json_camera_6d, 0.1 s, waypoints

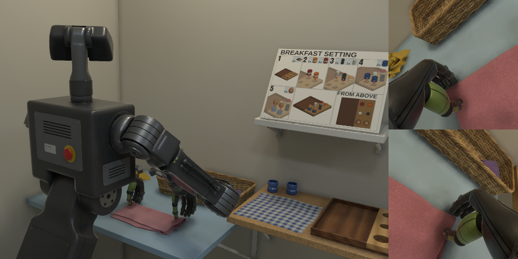R -56 337 1506, -9 99 13, 53 -6 85, 34, tips 15 22 124, 21 71 125, 4 71 125, -12 72 122, -27 74 109. L -255 308 1626, -9 99 11, -53 5 -85, 35, tips 15 -22 124, 21 -71 125, 4 -71 125, -12 -72 121, -28 -74 109. Base. Camera 707, 2 -97 -23
{"right": {"position": [-0.056, 0.337, 1.506], "rotation": [-0.845, -0.149, 0.513, 0.526, -0.062, 0.848], "gripper": 0.034, "thumb": [0.015, 0.022, 0.124], "index": [0.021, 0.071, 0.125], "middle": [0.004, 0.071, 0.125], "ring": [-0.012, 0.072, 0.122], "little": [-0.027, 0.074, 0.109]}, "left": {"position": [-0.255, 0.308, 1.626], "rotation": [0.844, 0.136, -0.519, -0.529, 0.049, -0.847], "gripper": 0.035, "thumb": [0.015, -0.022, 0.124], "index": [0.021, -0.071, 0.125], "middle": [0.004, -0.071, 0.125], "ring": [-0.012, -0.072, 0.121], "little": [-0.028, -0.074, 0.109]}, "base": [0.000, 0.000, 0.000]}

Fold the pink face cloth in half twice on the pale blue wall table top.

{"right": {"position": [-0.054, 0.347, 1.514], "rotation": [-0.846, -0.149, 0.513, 0.526, -0.062, 0.848], "gripper": 0.034, "thumb": [0.015, 0.022, 0.124], "index": [0.021, 0.071, 0.125], "middle": [0.004, 0.071, 0.125], "ring": [-0.012, 0.072, 0.122], "little": [-0.027, 0.075, 0.109]}, "left": {"position": [-0.255, 0.318, 1.637], "rotation": [0.844, 0.135, -0.519, -0.529, 0.049, -0.847], "gripper": 0.036, "thumb": [0.015, -0.021, 0.124], "index": [0.021, -0.071, 0.125], "middle": [0.004, -0.071, 0.125], "ring": [-0.012, -0.072, 0.121], "little": [-0.028, -0.074, 0.109]}, "base": [0.000, 0.000, 0.000]}
